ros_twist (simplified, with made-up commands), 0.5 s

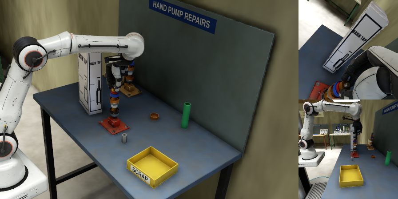R 623 5 225, 1 0 -100, 27 96 0, 18, tips 23 47 176, 34 87 178, 9 85 178, -15 61 79, -31 60 72. Camera -286 -1073 981, 63 59 -50, 71 -70 7

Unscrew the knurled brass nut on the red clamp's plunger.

twist: {linear: {x: 0.000, y: -0.001, z: 0.001}, angular: {x: 0.00, y: 0.00, z: 0.72}}
gripper: {position: 0.003}
thumb: {thumb_x: 0.000, thumb_y: 0.000, thumb_z: 0.000}
index: {index_x: 0.000, index_y: 0.000, index_z: 0.000}
middle: {middle_x: 0.000, middle_y: 0.000, middle_z: 0.000}
ring: {ring_x: 0.000, ring_y: 0.000, ring_z: 0.000}
little: {little_x: 0.000, little_y: 0.000, little_z: 0.000}
